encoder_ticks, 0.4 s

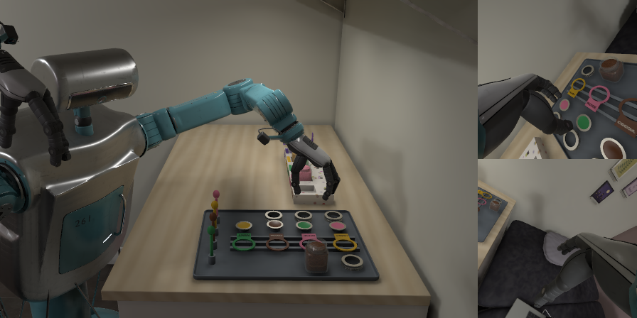R joints 170 59 -79 100 106 -115 45, 444 -314 360, 0 0 -100, 100 0 0, 96, tips 15 -12 123, 21 106 124, 4 106 125. L joints 138 48 -100 99 75 -76 62, 672 247 111, 0 -1 -100, -99 -15 0, 53, tips 15 -13 124, 24 -81 125, 7 -81 125. Torso joints 54. Base. Camera 984 -692 566, -45 82 -36, 88 48 0
3983,2724,1151,3187,3249,740,2561,96,15,-12,123,21,106,124,4,106,125,3614,2591,911,3178,2899,1178,2758,53,15,-13,124,24,-81,125,7,-81,125,54,0,0,2048

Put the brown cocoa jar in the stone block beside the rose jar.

3983,2724,1151,3187,3250,740,2561,96,15,-12,123,21,106,124,4,106,125,3581,2389,921,3015,2900,1196,2768,54,15,-12,124,24,-81,125,7,-80,125,54,0,0,2048
